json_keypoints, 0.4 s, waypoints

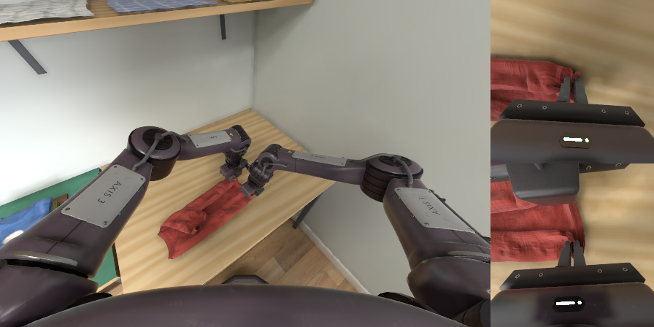R 510 -15 830, 16 21 -97, 67 -74 -5, 5. L 590 64 829, 5 11 -99, 67 -74 -5, 7. Base. Head 0 50. Camera 136 -1 1488, 64 0 -77, 0 -100 0
{"right": {"points": [491.0, -40.3, 945.7, 501.9, -6.3, 830.5, 518.5, -24.6, 829.3]}, "left": {"points": [583.5, 50.0, 948.3, 598.9, 53.4, 828.6, 580.7, 73.8, 830.0]}, "base": [0.0, 0.0, 0.000], "head": [-0.001, 0.871]}

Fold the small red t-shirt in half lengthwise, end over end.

{"right": {"points": [471.3, -26.9, 982.5, 491.3, 4.8, 868.1, 504.7, -10.1, 868.1]}, "left": {"points": [565.3, 64.6, 987.5, 587.5, 65.0, 868.8, 569.1, 85.7, 868.6]}, "base": [0.0, -0.1, 0.000]}
